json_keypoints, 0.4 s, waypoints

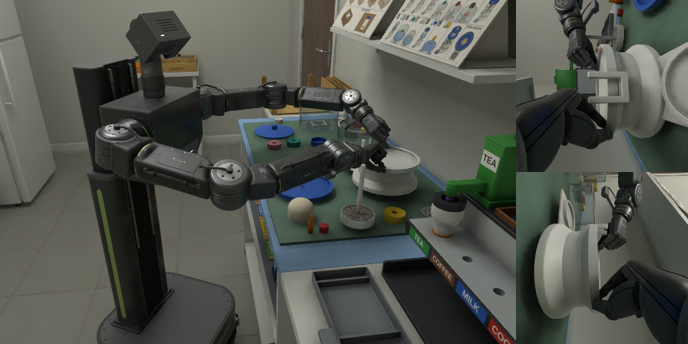R 702 150 118, 73 28 -62, -6 93 35, 0, tips 13 35 104, 14 47 105, 6 38 53, -8 35 48, -18 35 43. L 697 336 118, 74 -3 -68, -15 97 -21, 0, tips 13 -33 104, 14 -44 106, 5 -38 52, -9 -35 47, -18 -35 43. Base. Camera 735 -935 603, -32 84 -43, 93 36 -1
{"right": {"points": [614.1, 116.0, 191.6, 702.8, 140.5, 114.0, 701.6, 159.2, 121.0], "thumb": [12.7, 35.0, 103.7], "index": [13.6, 46.6, 105.4], "middle": [5.6, 38.0, 52.8], "ring": [-8.1, 35.1, 47.6], "little": [-18.2, 34.7, 43.1]}, "left": {"points": [608.8, 339.6, 199.6, 695.5, 345.7, 116.3, 698.6, 326.4, 120.5], "thumb": [12.6, -32.8, 104.3], "index": [13.8, -43.9, 105.7], "middle": [5.5, -38.0, 52.4], "ring": [-8.8, -35.1, 47.1], "little": [-18.4, -35.2, 43.0]}, "base": [0.0, 0.0, 0.000]}

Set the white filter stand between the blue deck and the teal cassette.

{"right": {"points": [546.9, 10.9, 214.1, 627.1, 55.9, 136.3, 621.3, 74.2, 143.6], "thumb": [16.7, 61.6, 88.6], "index": [20.0, 17.5, 88.4], "middle": [5.6, 38.2, 52.5], "ring": [-8.2, 34.5, 48.1], "little": [-18.1, 34.9, 43.2]}, "left": {"points": [486.5, 227.7, 223.8, 569.6, 252.7, 140.3, 576.9, 234.7, 144.6], "thumb": [17.2, -63.6, 87.5], "index": [21.0, -12.8, 86.7], "middle": [5.5, -38.0, 52.3], "ring": [-8.9, -35.2, 46.8], "little": [-18.1, -35.3, 43.1]}, "base": [-0.1, -0.1, 0.000]}
